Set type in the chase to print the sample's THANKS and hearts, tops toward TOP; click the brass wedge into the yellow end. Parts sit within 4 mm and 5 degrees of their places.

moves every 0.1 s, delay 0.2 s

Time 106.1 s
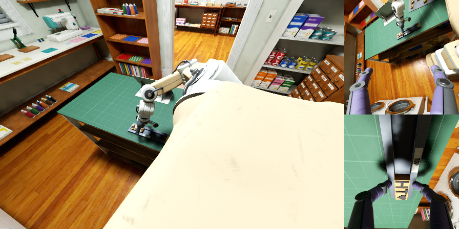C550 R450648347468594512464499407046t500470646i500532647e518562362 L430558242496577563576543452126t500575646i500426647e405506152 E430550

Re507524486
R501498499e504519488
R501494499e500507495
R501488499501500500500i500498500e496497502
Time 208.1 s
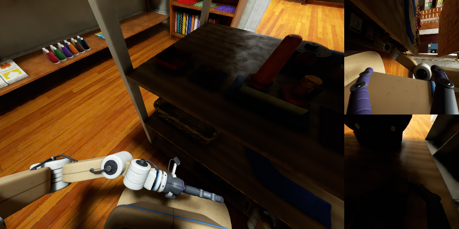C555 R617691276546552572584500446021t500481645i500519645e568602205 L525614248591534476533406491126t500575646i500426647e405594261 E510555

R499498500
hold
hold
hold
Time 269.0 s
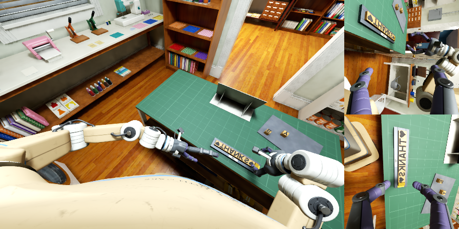C555 R590625279512595530557469576049t500467646i500533647e553602211 L530618280591534476533406491126t500575646i500426647e412586290 E510555

done
